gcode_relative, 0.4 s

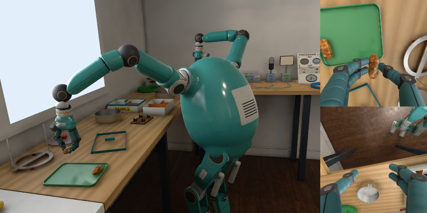R 398 -388 243, 8 3 -100, -34 94 0, 70, tips 0 -44 146, 12 43 147, -12 43 147. L 170 777 87, 8 3 -100, 89 46 9, 18, tips 0 18 145, 12 -17 146, -12 -18 146. Base. Camera -839 1177 507, 71 -66 -26, -69 -72 -7

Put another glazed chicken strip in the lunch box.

T1 G91 G1 X0.0 Y0.0 Z0.0 A0.0 B0.0 C0.0 S69.8
T2 G91 G1 X64.5 Y-92.9 Z-0.1 A-1.7 B-0.5 C-12.5 S3.5
